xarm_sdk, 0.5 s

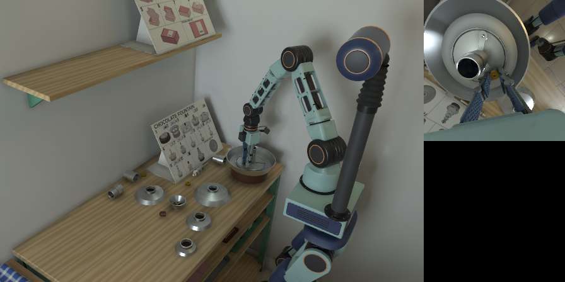R 420 -175 884, 1 -1 -100, -86 51 -1, 23. Base. Camera -223 1291 1897, 43 -75 -50, -85 -53 6
arm.set_servo_cartesian([420.4, -174.8, 883.8, -179.6, -0.1, -120.9])
arm.set_gripper_position(143)
base.move(0.0, 0.0, 0.0)

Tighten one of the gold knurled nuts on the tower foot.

arm.set_servo_cartesian([420.4, -173.5, 886.1, -179.6, -0.1, -117.5])
arm.set_gripper_position(206)
base.move(-0.2, 0.0, 0.0)
